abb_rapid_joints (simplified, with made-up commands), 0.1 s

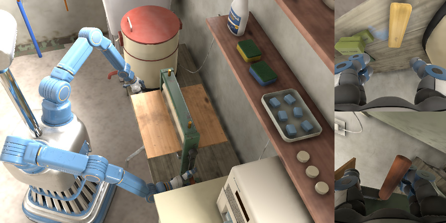R joints -4 97 -18 41 142 47 4, 775 17 683, 83 55 -6, 13 -30 -94, 72, tips 0 -72 116, 15 23 118, -15 22 118. L joints 78 50 20 99 -64 -2 -89, 334 577 579, 46 10 -88, -21 98 0, 73, tips 0 49 116, 15 -47 118, -16 -47 117. Torso joints 25. Camera 784 -669 2163, -13 58 -80, 97 26 3
T_ROB_R: MoveAbsJ [-4.3,97.0,-17.6,40.8,142.3,47.3,4.2], v10, fine, tool0;
T_ROB_R: g_MoveTo 71.6;
T_ROB_R: Set_thumb [0.0,-71.8,115.6];
T_ROB_R: Set_index [15.0,23.2,118.1];
T_ROB_R: Set_middle [-15.3,21.6,117.6];
T_ROB_L: MoveAbsJ [78.5,50.1,19.7,99.3,-64.0,-2.5,-88.5], v10, fine, tool0;
T_ROB_L: g_MoveTo 73.2;
T_ROB_L: Set_thumb [0.0,48.6,115.7];
T_ROB_L: Set_index [14.9,-47.2,117.5];
T_ROB_L: Set_middle [-15.5,-47.2,117.5];
Set_torso [24.5];

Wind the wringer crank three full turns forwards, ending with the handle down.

T_ROB_R: MoveAbsJ [-4.5,96.4,-17.5,41.9,142.6,47.7,3.7], v50, fine, tool0;
T_ROB_R: g_MoveTo 68.4;
T_ROB_R: Set_thumb [0.0,-71.6,115.8];
T_ROB_R: Set_index [15.9,16.1,115.6];
T_ROB_R: Set_middle [-15.3,22.1,117.9];
T_ROB_L: MoveAbsJ [78.7,50.2,19.9,99.2,-64.1,-2.3,-88.6], v10, fine, tool0;
T_ROB_L: g_MoveTo 73.8;
T_ROB_L: Set_thumb [0.0,49.6,115.6];
T_ROB_L: Set_index [14.9,-47.8,117.4];
T_ROB_L: Set_middle [-15.5,-47.1,117.4];
